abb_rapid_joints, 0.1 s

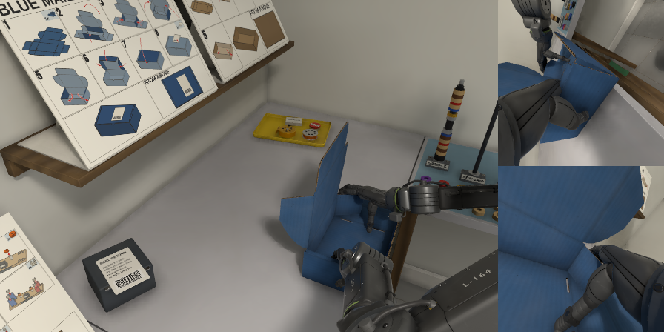R joints -3 24 -32 101 -35 -43 78, 487 -162 792, 45 10 -89, 88 -25 41, 81, tips 14 -24 96, 17 100 97, 4 100 99, -10 101 95, -24 98 78. L joints 45 45 -93 108 23 -30 -2, 414 81 788, 40 6 -91, -14 99 1, 6, tips 13 -36 102, 17 -53 104, 4 -55 103, -10 -56 101, -23 -65 92. Torso joints 785. Base. Camera 214 721 1507, 48 -69 -54, -82 -57 0
T_ROB_R: MoveAbsJ [-3.3,24.5,-32.2,101.2,-35.0,-42.7,78.3], vmax, fine, tool0;
T_ROB_R: g_MoveTo 80.6;
T_ROB_R: Set_thumb [14.1,-24.4,95.8];
T_ROB_R: Set_index [17.4,100.2,97.4];
T_ROB_R: Set_middle [3.5,100.3,99.0];
T_ROB_R: Set_ring [-10.5,101.0,95.5];
T_ROB_R: Set_little [-23.5,97.7,78.1];
T_ROB_L: MoveAbsJ [45.4,45.5,-92.8,107.6,23.1,-29.9,-2.3], vmax, fine, tool0;
T_ROB_L: g_MoveTo 5.7;
T_ROB_L: Set_thumb [13.4,-35.8,101.9];
T_ROB_L: Set_index [17.4,-52.9,103.6];
T_ROB_L: Set_middle [3.5,-55.4,102.8];
T_ROB_L: Set_ring [-10.2,-56.3,101.3];
T_ROB_L: Set_little [-22.8,-64.5,91.6];
Set_torso [785.3];
Set_base [0.0,0.0,0.0];

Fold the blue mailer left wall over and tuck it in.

T_ROB_R: MoveAbsJ [-4.1,22.2,-31.0,98.2,-41.9,-39.8,82.1], vmax, fine, tool0;
T_ROB_R: Set_thumb [15.9,-18.3,99.4];
T_ROB_R: Set_index [18.2,98.7,97.9];
T_ROB_R: Set_middle [3.5,100.2,99.0];
T_ROB_R: Set_ring [-10.5,100.9,95.5];
T_ROB_R: Set_little [-23.5,97.9,78.2];
T_ROB_L: MoveAbsJ [44.7,44.3,-92.8,105.6,22.7,-28.5,-2.4], vmax, fine, tool0;
T_ROB_L: g_MoveTo 0.0;
T_ROB_L: Set_thumb [14.3,-47.3,97.5];
T_ROB_L: Set_index [17.4,-54.3,104.0];
T_ROB_L: Set_middle [3.5,-59.5,104.3];
T_ROB_L: Set_ring [-10.2,-56.0,101.2];
T_ROB_L: Set_little [-22.8,-64.3,91.6];
Set_torso [784.4];
